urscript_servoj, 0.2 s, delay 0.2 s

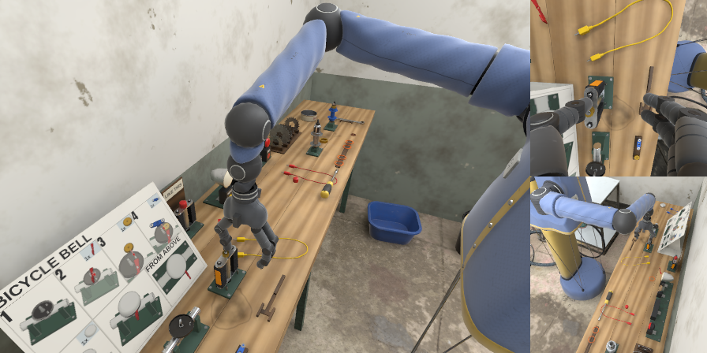R joints 101 9 -109 107 -70 5 3, 644 114 129, 0 1 -100, -100 -6 0, 83, tips 0 -56 177, 15 50 178, -15 50 178. Torso joints 779. Base. Camera 333 610 736, 39 -75 -54, -88 -47 2
servoj([1.7608, 0.1624, -1.9040, 1.8615, -1.2265, 0.0883, 0.0489])
rq_move(116)
set_thumb([0.000, -0.056, 0.177])
set_index([0.015, 0.050, 0.178])
set_middle([-0.015, 0.050, 0.178])
set_torso([0.779])
set_base([0.000, 0.000, 0.0000])

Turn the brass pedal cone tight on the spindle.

servoj([1.7555, 0.1410, -1.8947, 1.8715, -1.2312, 0.0875, 0.0740])
rq_move(130)
set_thumb([0.000, -0.047, 0.176])
set_base([0.000, 0.000, -0.0003])
